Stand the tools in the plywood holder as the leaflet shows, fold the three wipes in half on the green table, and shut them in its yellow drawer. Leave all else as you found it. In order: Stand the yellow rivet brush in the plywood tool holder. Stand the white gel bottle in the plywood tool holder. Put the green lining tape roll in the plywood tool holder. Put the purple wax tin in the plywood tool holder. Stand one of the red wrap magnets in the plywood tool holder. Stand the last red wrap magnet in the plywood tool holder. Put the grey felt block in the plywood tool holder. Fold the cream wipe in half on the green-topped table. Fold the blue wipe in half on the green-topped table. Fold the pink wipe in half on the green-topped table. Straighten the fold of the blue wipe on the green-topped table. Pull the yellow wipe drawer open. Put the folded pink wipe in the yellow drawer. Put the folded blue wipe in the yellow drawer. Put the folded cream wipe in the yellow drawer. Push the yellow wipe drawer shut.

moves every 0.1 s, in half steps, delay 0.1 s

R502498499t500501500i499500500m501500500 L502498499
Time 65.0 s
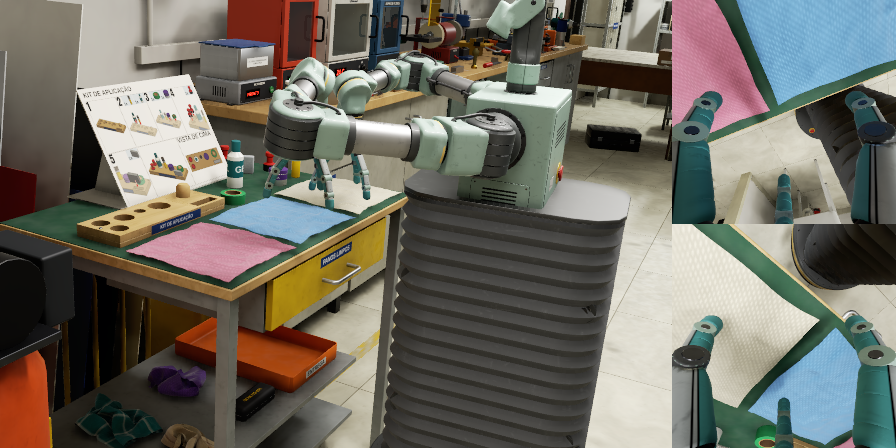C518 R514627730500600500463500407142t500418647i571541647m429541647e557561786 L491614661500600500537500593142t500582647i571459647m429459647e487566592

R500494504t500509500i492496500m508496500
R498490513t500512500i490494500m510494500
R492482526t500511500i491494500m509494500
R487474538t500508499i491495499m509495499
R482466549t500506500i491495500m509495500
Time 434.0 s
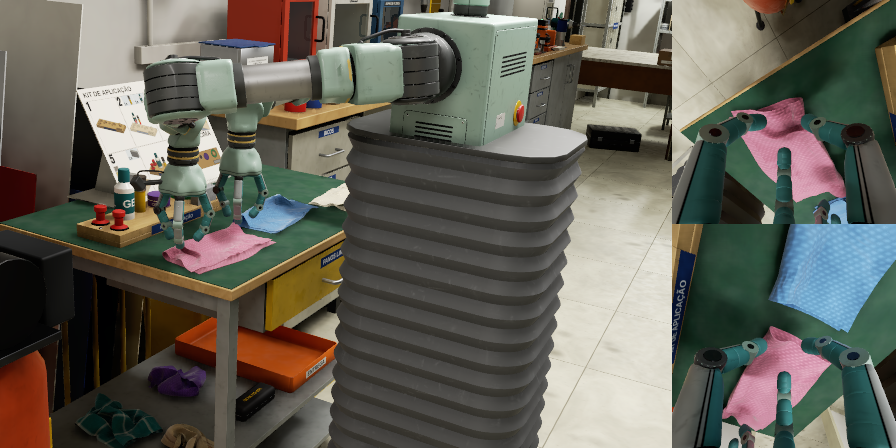C518 R456629668500600500588500452045t500470647i527515647m474516647e507558716 L433629625500600500412500548045t500530647i526484647m473485647e443547559

R512486497 L511486496
R508490498 L508492498
hold
hold
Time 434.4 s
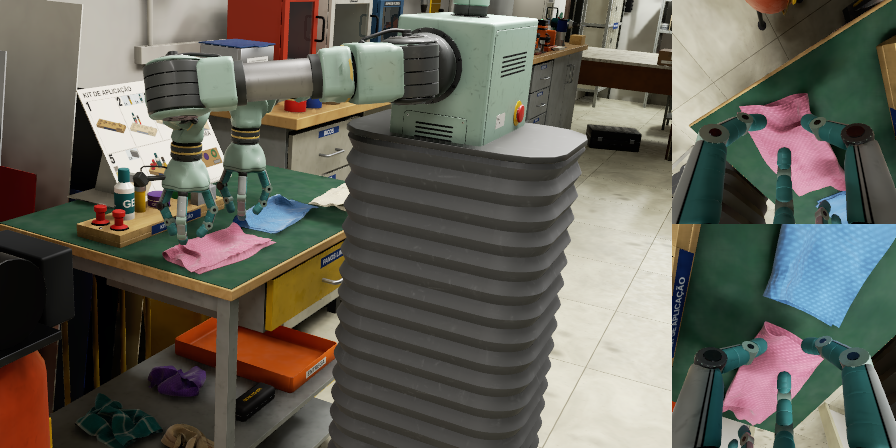C518 R458627667500600500588500452045t500470647i527515647m474516647e507556717 L434627624500600500412500548045t500530647i526484647m473485647e444546557

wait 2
R505496509t500496500i503502500m497502500 L508494509t500504500i503498500m497498500
R510494517500498500500t500495500m496502500 L511494519500498500500i504498500m496497500e494492522
R514494531i503502500 L517492534t500504500e492498539
R518492543497498499500 L521492544499498498500e491498549
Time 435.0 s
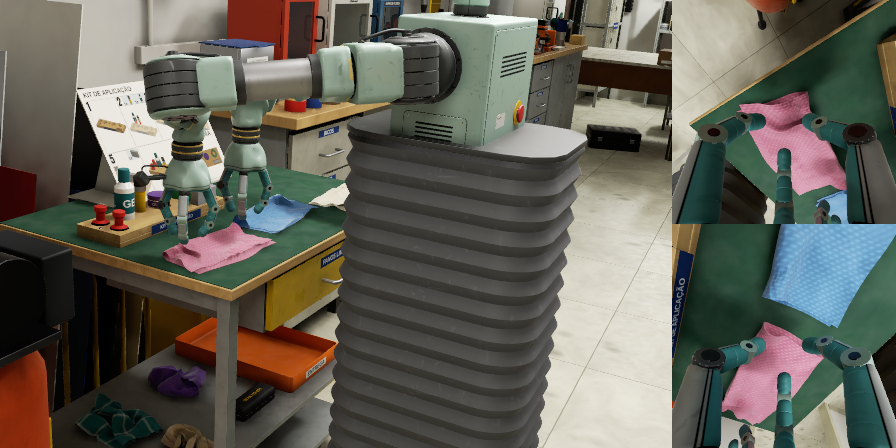C518 R458626668500600500588500453050t500467647i529516647m472517647e507556718 L435627625500600500412500547050t500533647i528483647m471484647e443545558

R523490556497496499500 L527488558499496498500e492504558
R526490566 L531488570499496498500
R530490575499496498500 L535488581499496498500
R531490581499496498500 L538488586499496498500
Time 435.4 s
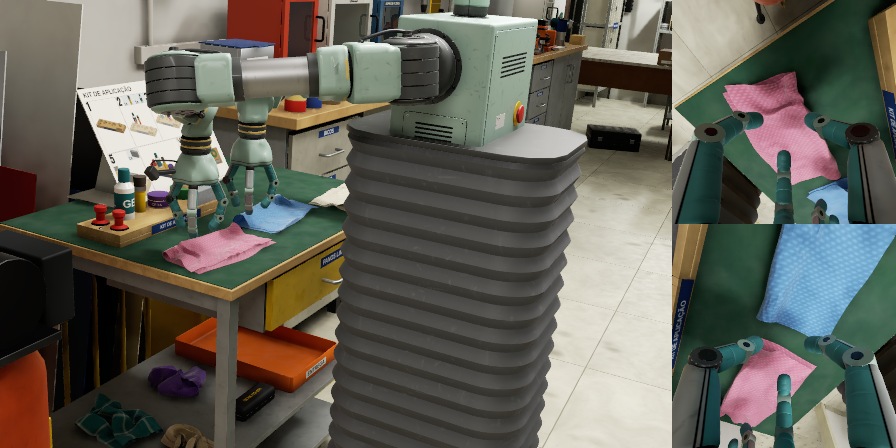C518 R462625678500600499589499454054t500465647i530517647m470518647e513555727 L439625635501600500411501546054t500535647i530482647m469482647e442545570

R533490585499494498500 L540490590499494498500
R531492586499494498500 L539492591
R531494586499494498500 L539494591499494498500
R529498587499494498500 L539498591
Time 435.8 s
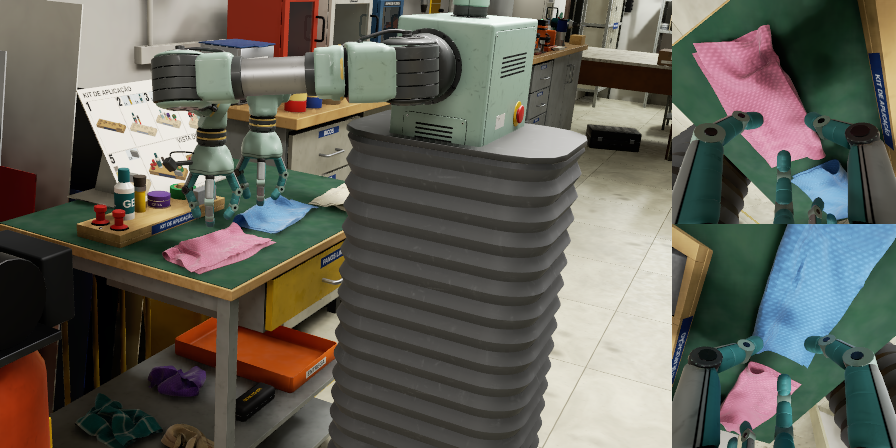C518 R466624690501600499590498457054t500465647i530517647m470518647e519553734 L444624648502600499410502543054t500535647i530482647m469482647e441546581

R528500588 L537500592499494498500
R527502586499496498500 L537502592
R526504584499496498500 L537504592499494498500
R524506585499494498500 L538508589
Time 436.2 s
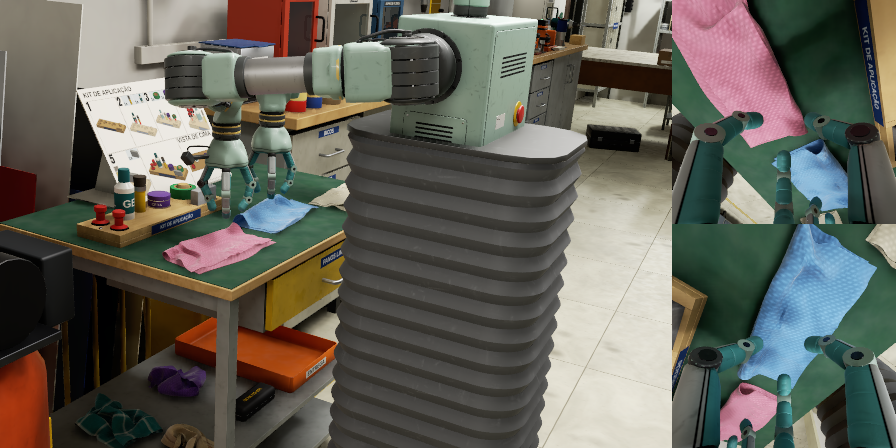C518 R471625707502600498591497460054t500465647i530517647m470518647e530551744 L451624665503600498409504540054t500535647i530482647m469482647e445548600

R522508582 L536510586499494498500
R520508579499496498500 L533510580
R517508566499496498500 L528506569500496500500
R514506557 L524506558500496500500
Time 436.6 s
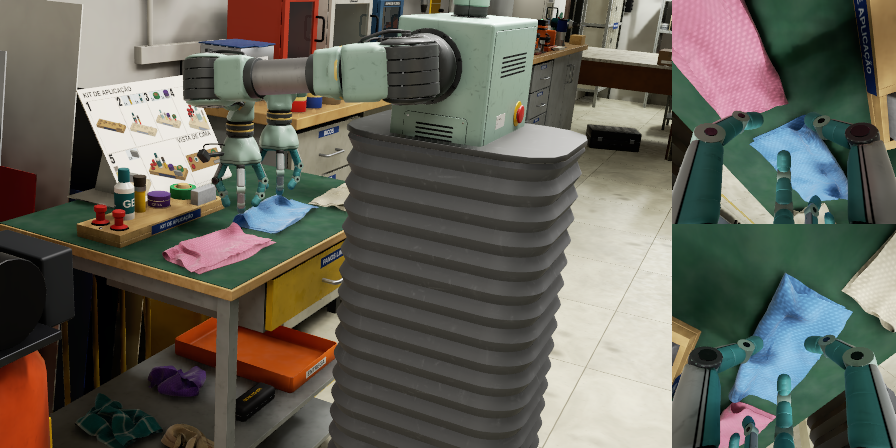C518 R474626719503600497592496462054t500465647i530517647m470518647e535551748 L456626678504600497408505538054t500535647i530482647m469482647e449550611

R512504541 L518504543
R508502530502498499500 L514504531
L507500517
R504498507
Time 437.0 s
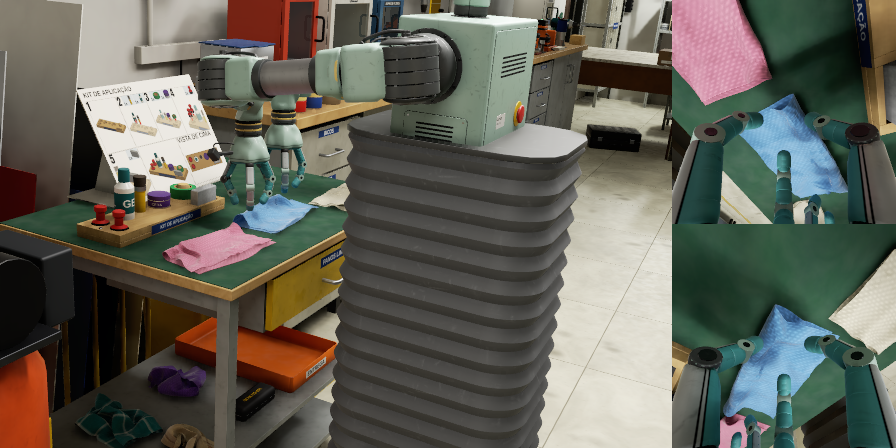C518 R476628727504600497593495463054t500465647i530517647m470518647e538551750 L459628687505600497407505536054t500535647i530482647m469482647e453551620

R502498499
hold
hold
hold
hold
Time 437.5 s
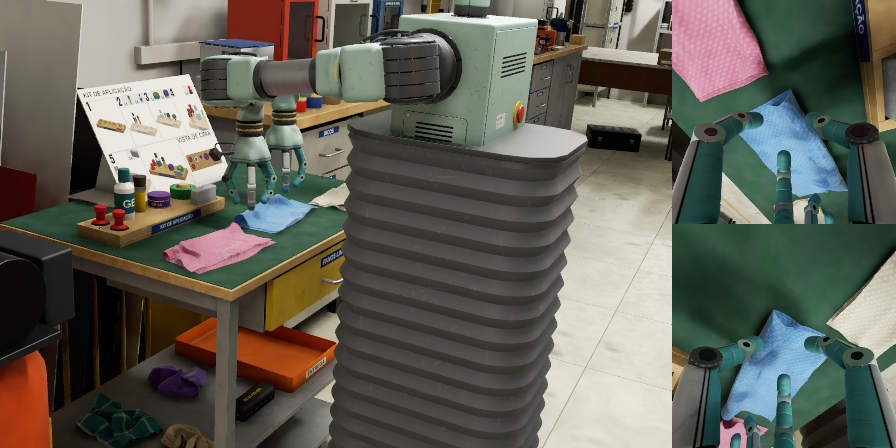C518 R476628729504600497593495464054t500465647i530517647m470518647e539550750 L459628688504600497407505536054t500535647i530482647m469482647e454552621

R499496494 L500498496
hold
hold
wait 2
R497502499 L503504501
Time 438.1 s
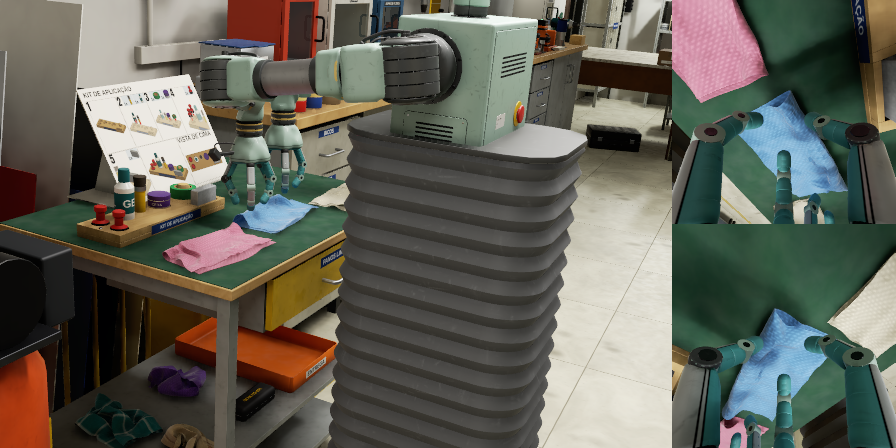C518 R476628728504600497593495464054t500465647i530517647m470518647e538550750 L459628688504600497407505536054t500535647i530482647m469482647e454552621

R492510502 L505510504
R489520504 L506520506
R489526504 L506526506
R494526501 L504528502
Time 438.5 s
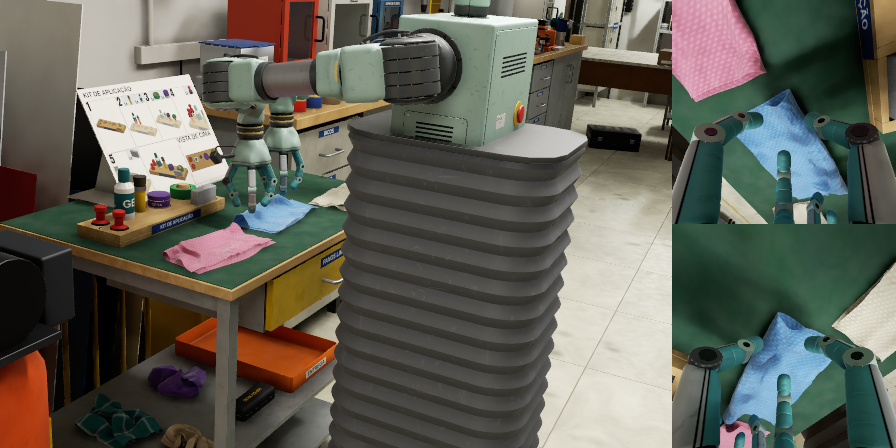C518 R474630729504600497593495464054t500465647i530517647m470518647e537551749 L460630689505600497407505536054t500535647i530482647m469482647e455553622

R497524499 L503524501
L502514496
R501506497
hold
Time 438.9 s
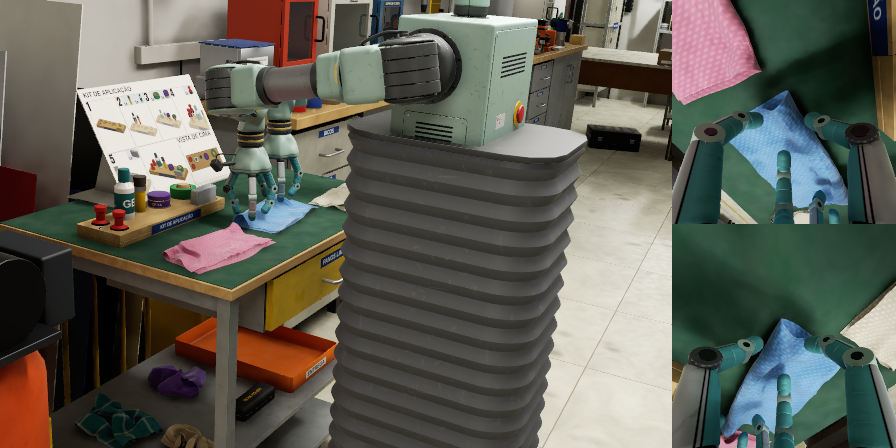C518 R473634729505600497593495464054t500465647i530517647m470518647e536554748 L460634690505600497407505536054t500535647i530482647m469482647e456556623

L501498497
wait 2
R502500499 L501500497
R502508499 L501508497
R501514497 L502514496
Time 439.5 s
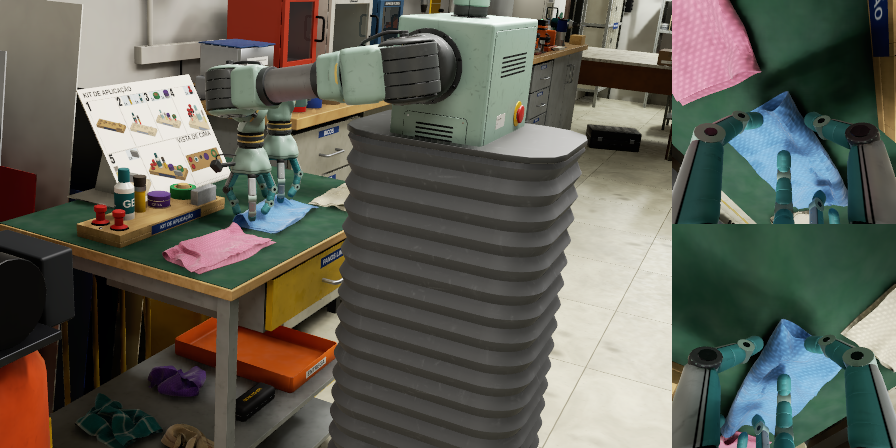C518 R473635729504600497593495464054t500465647i530517647m470518647e536554748 L460635690505600497407505536054t500535647i530482647m469482647e456556623

R502516496 L502516496
R502514496 L502516496
R501512497 L501514497
R501510497 L502512496
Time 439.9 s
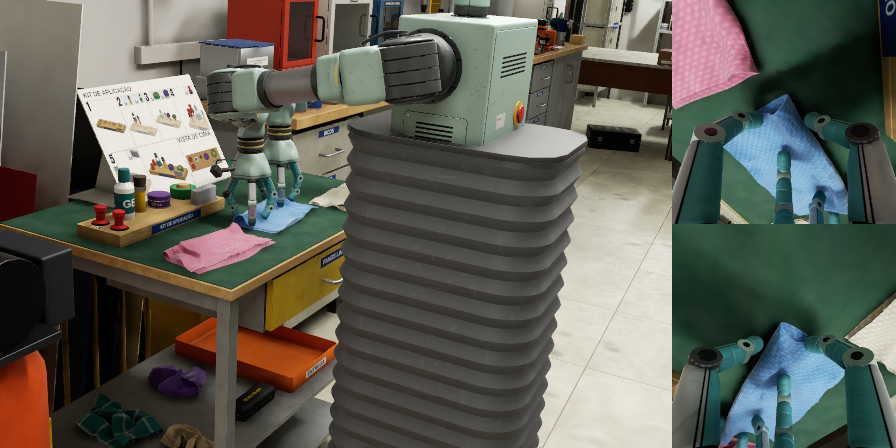C518 R474638729504600497593495464054t500465647i530517647m470518647e536556747 L460638690505600497407505536054t500535647i530482647m469482647e457558623

R501508497 L501508497
hold
L502504496
hold
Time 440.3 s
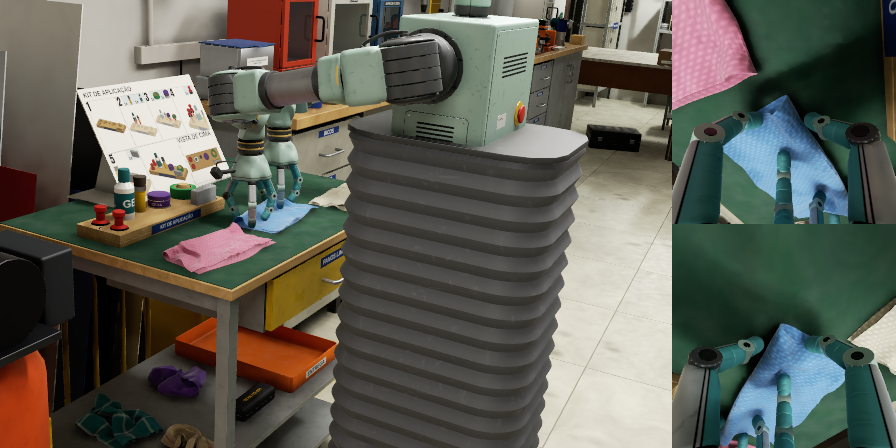C518 R473638729503600498593496464053t500466646i530518647m470518647e536557747 L460638690504600498407504536054t500535646i530482647m469482647e457559624

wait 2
Rt500503501i496498500m504497500 Lt500496500i496503500m504502500
R502502496t500504500i496497500 L501502497m504503500
R504500495t500504500i496497500m505497500 L501500497t500495500i495503500m504503500
Rt500505500i496497500m505497500 Lt500495500i495503500m504503500
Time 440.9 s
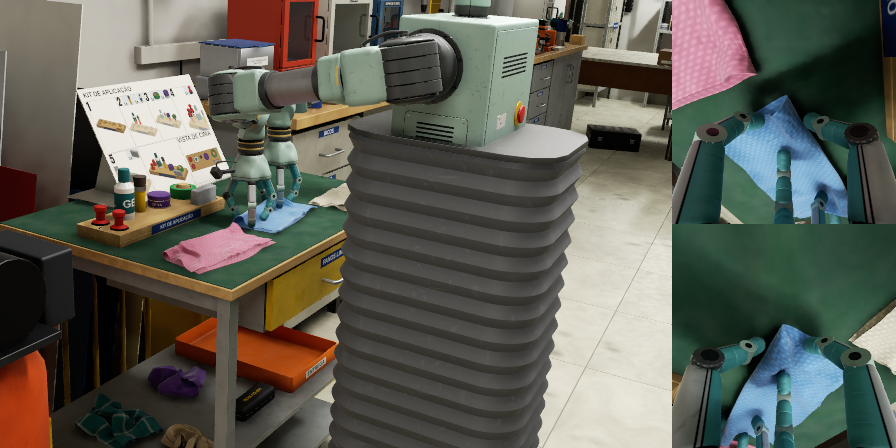C518 R473638730503600498593496464047t500468647i527516647m473516647e536557747 L460638690504600498407504536048t500533647i528484647m473484647e457559624

Rt500505500i496498500m505497500 L504498495t500495500i495503500m504503500
R505500497t500505500i495498500m505497500 Lt500494500i495503500m504502500
R505500497t500506500i495498500m505497500 Lt500494500i495503500m505502500
Rt500506500i496497500m505497500 Lt500494500i495503500m505502500
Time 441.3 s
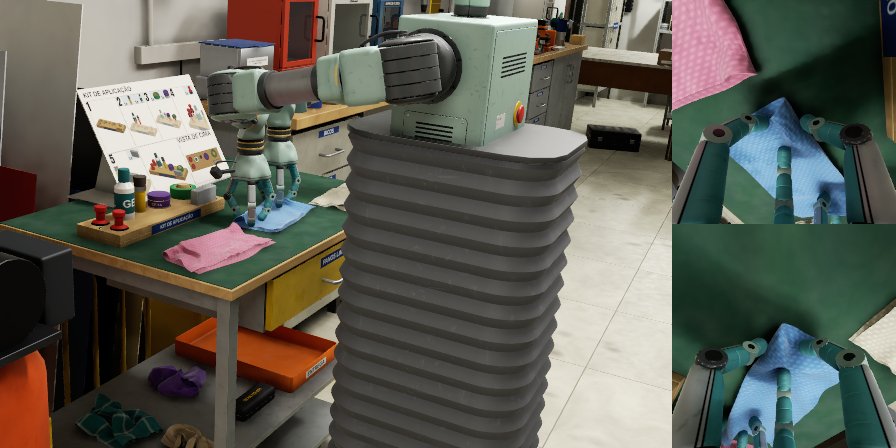C518 R473638729504600498593496464037t500471647i522513647m478513647e536557747 L460638690504600497407505536038t500528647i523487647m477487647e457558624

Rt500506500i496497500m505497500 Lt500494500i495503500m505503500
Rt500507500i496497500m505497500 Lt500494500i494503500m505503500
Rt500507499i495498500m505497499 L502500499t500494500m505503500
Rt500507499i495498500m506497499 Lt500494499i493503499m506503499
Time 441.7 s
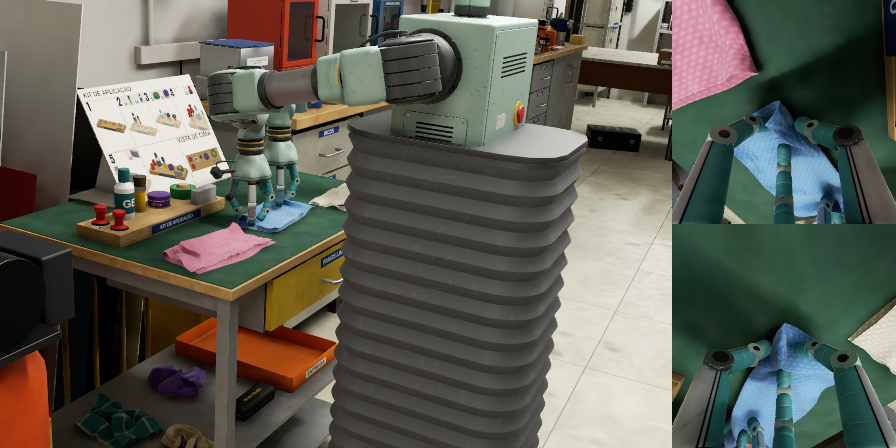C518 R473638729504600497593496464027t500477647i519510647m482510648e536557747 L460638690504600497407505536029t500522647i520489648m480489647e457558624

R503500498t500507499i495497500m506497499 Lt500493499i493503499m506503499
Ri495497500 Lt500494499i494503499m506504499
Rt500506500i495497500m502499499 Lt500495500i495503500m506503500
Rt500506500i495497500 Lt500495500i495503500m506503500
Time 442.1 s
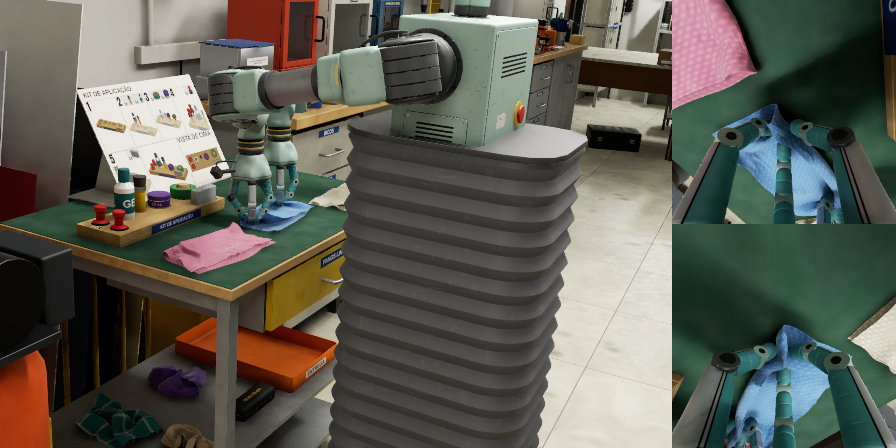C518 R473638729504600497593495464017t500483647i512507647m484509648e536557747 L460638690504600497407505536016t500516647i513492647m484491648e457558624

Rt500506500i495497500 L501500495t500494500i495503500m507504499
Rt500507499i495497499 Lt500494499i494503499m505503498
Rt500508499i494497499 L500500493t500494499i494503499m503502498
Ri495497499 Lt500494499i494504499
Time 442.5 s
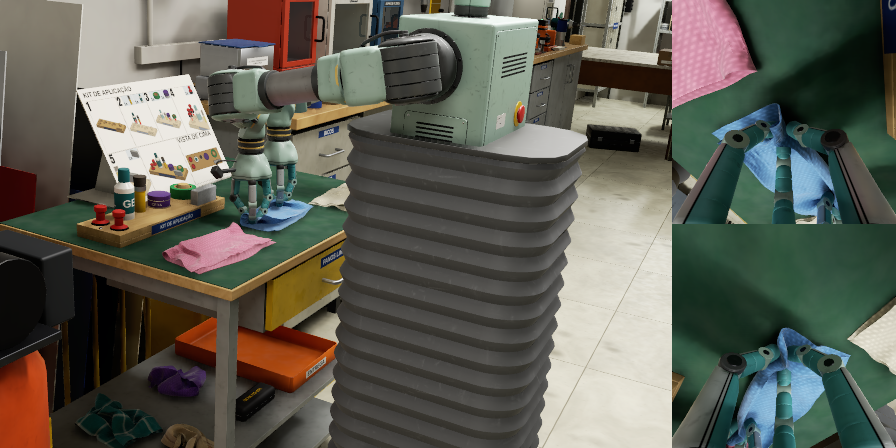C518 R473638729504600497593495464012t500487648i508505647m484510647e536557747 L460638690505600498407505536009t500511647i509494647m487492648e457558624

Rt500503498i495496499 Lt500498500i494504499
R505500497t500502498i494495499 Lt500495498i493505496m507505497
Rt500509496i493495496m507496497 Lt500487493i484511489m517511490
Rt500517492i484490488m516491491 Lt500480488i476515481m525515483
